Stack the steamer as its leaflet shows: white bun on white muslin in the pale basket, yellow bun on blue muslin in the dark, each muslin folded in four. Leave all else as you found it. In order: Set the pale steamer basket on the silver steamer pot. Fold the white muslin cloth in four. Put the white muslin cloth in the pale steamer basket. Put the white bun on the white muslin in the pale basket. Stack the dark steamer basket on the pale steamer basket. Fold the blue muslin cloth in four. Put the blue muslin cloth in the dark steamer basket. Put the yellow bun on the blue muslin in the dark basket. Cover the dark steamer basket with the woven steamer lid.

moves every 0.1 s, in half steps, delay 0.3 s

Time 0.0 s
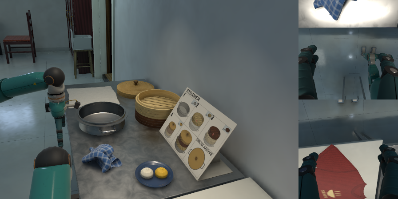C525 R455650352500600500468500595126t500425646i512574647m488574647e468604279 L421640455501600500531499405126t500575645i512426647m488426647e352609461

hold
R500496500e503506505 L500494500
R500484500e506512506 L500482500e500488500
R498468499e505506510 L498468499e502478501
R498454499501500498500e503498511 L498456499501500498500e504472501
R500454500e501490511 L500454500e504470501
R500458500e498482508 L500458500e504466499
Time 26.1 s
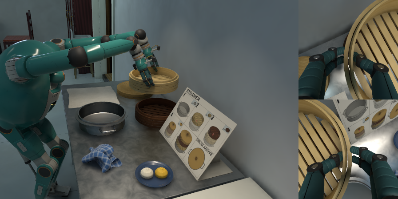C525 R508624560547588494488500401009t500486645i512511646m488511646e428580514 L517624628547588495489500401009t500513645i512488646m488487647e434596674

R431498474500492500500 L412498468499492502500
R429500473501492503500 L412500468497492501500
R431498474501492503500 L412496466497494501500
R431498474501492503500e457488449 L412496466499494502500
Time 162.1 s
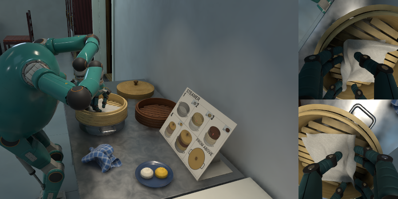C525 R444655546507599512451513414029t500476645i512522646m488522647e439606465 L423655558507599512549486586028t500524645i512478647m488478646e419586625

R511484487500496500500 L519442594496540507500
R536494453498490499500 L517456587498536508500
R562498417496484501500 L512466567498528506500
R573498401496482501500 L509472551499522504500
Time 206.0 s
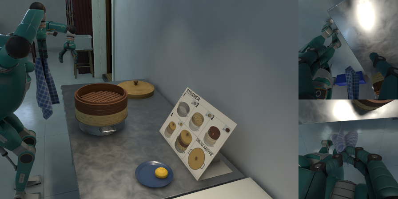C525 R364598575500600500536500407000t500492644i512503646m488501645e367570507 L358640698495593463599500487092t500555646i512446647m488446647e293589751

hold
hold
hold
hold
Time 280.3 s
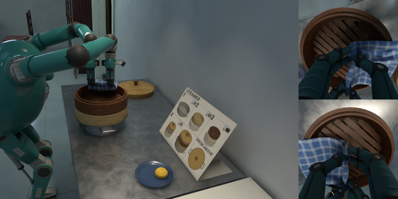C525 R454632568501600492506492401000t500491644i512506645m488506645e430576503 L429632567500600492494508599000t500512645i512498645m488499645e393572639

R503542457494500500500 L503542457494500498500
R502542461494500500500 L503542463494500498500
R502536467498500499500e490506480 L502536467
R502516480508500501500e482500471 L500516479508500501500
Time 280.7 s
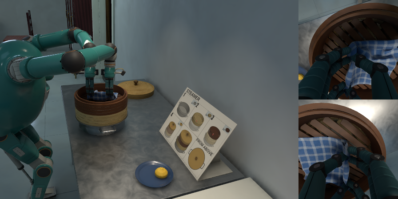C525 R455641557501599487506487401000t500491644i512506645m488506645e428579495 L430641555501599488494512599000t500512645i512498645m488499645e394578629

R501494490519500500500e475498465 L499496489518500502500
R500486494523500501500 L500486494523500501500
R499484496525500502500 L499484496525500502500
R501488496521500500500 L501488496521500500500
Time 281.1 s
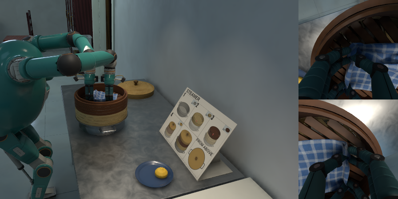C525 R455647551500600490506490401000t500491644i512506645m488506645e425581490 L430647549500600491494509599000t500512645i512498645m488499645e394583622

R501490496515500500500 L501490498515500500500
R500494500508500501500
L500498500
hold
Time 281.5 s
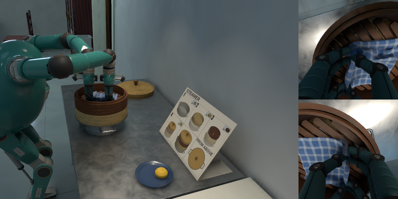C525 R455644550500600505506505400000t500491644i512506645m488506645e419581482 L430644549500600505494495600000t500512645i512498645m488499645e389583608

hold
hold
hold
Rt500510495i500493496m500492496 Lt500487494i500508496m500507496
Rt500503498i500500499m500500499 Lt500495498i500499499m500497499
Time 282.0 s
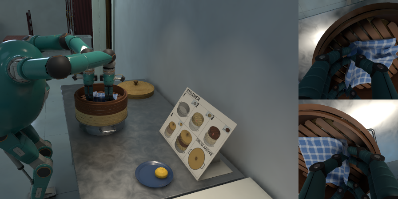C525 R455643550500600509506509401000t500491644i512506645m488506645e418581480 L430643549499600508494492599000t500512645i512498645m488499645e388584605

Rt500494501i500509501m500509501 Lt500504500i500488501m500487501
Rt500490502i500511502m500512502 Lt500507501i500485501m500484502
Rt500490502i500511501m500511501 Lt500509501i500485501m500485502
Rt500494501i500506501 Lt500505501i500492501m500492501
Rt500498500i500502500m500502500 Lm500497500
hold
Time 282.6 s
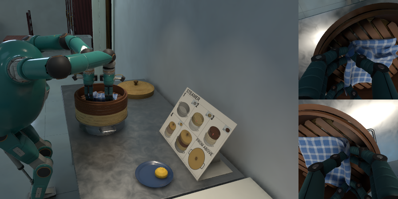C525 R455643550500600509506509401009t500486644i512513646m488512646e418581480 L430643549499600508494492599008t500514645i512490646m488489646e388583605

hold
hold
R501480498t500494500i500509501m500506500 L500480500t500506500i500495500m500494500
R501456498t500486500i500519500m500514500 L499456502t500514500i500486500m500486500
R500436500t500478500i500525500m500522500 L496434511500504500500t500521500i500479500m500479500
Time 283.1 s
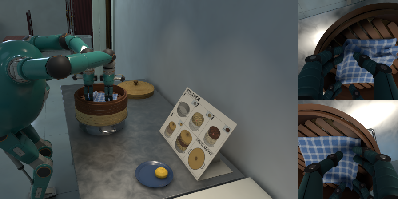C525 R455643550500600509506509401020t500481645i512517646m488518647e418581480 L430643549499600508494492599020t500519646i512482647m488482647e388583606

R497432501t500479500i500520500m500521500 L494424525502512501500t500524500i500476500m500476500
R499452502 L486438550499522502500
R499482502 L478462575497530503500i500490499
R502496501499500502500t500498500 L476474591497536503500
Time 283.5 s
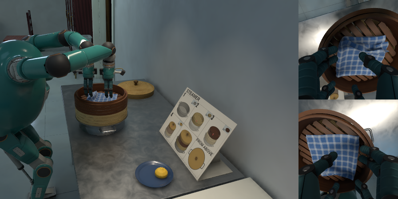C525 R455633550500600509506509401054t500464646i512536647m488534647e417579481 L430632551500600508496492600052t500535646i512466647m488466647e387579606

R503500499 L471474604496544505500
R512502483 L468472609498546506500
R535504448498500499500 L468474607499544504500
R557504419 L472478596499540504500
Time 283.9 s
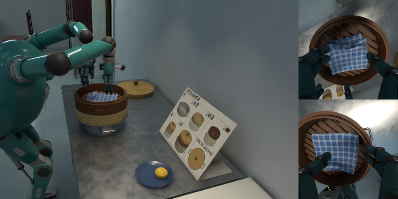C525 R456628550499600509506509401072t500455645i512544647m488544647e417578481 L425623567500600507521493598078t500548646i512453647m488453647e390569627

R567504406496500499500e486502485 L477480581499536504500
R570506398 L482482572499530504500
R570504398496498499500 L482482570499528502500
R570506398496498501500 L480482569499530502500
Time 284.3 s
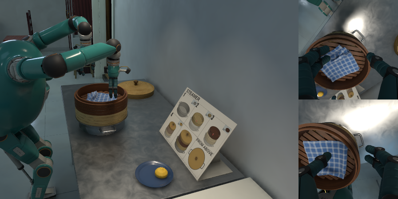C525 R465629538499600508506508401072t500455645i512544647m488544647e415579478 L418618590500600505551496586079t500548646i512453646m488453647e389565653

R571510401494500500500 L480482571499530502500
R567526406494500498500 L478482575499530504500
R556556423 L475480585497534503500
R544586440494498498500 L476476591497538501500
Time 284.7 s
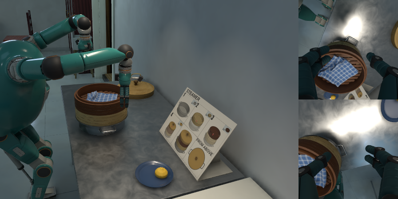C525 R480630515499600506507506400072t500455645i512544647m488544647e415581477 L414613605501600503569497572079t500548646i512453646m488453647e384565669

R532606460e517524512 L476476591499538502500
R521612473494500498500e517530507 L475478585499536502500
R515602480e515534507 L478482575497532501500
R514586483497500497500 L483486562499526502500e454496540
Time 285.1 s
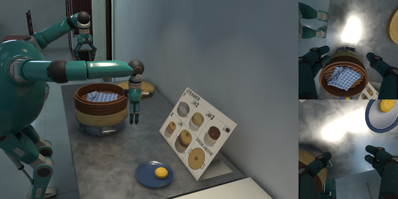C525 R492645499499600503508503400072t500455645i512544647m488544647e419585480 L409609624500600501586499551079t500548646i512453646m488453647e376567686

R511558487 L489488543500518500500e459482525
R505538491 L492492525500510500500e474490515
L496498511e492500506
R502504501
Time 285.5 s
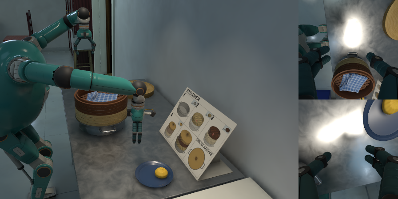C525 R495665495500600500508500400072t500455645i512544647m488544647e423592482 L404605640500600500595500530079t500548646i512453646m488453647e365568698

hold
hold
hold
L500500500
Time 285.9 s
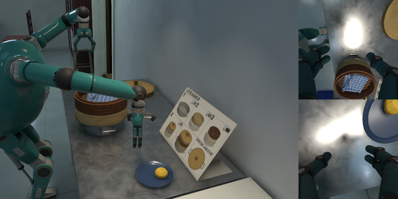C525 R496669494500600500508500400072t500455645i512544647m488544647e423594483 L404604642500600500596500527079t500548646i512453646m488453647e362567700

R500498500
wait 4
B502496500
B504489500
B507483500
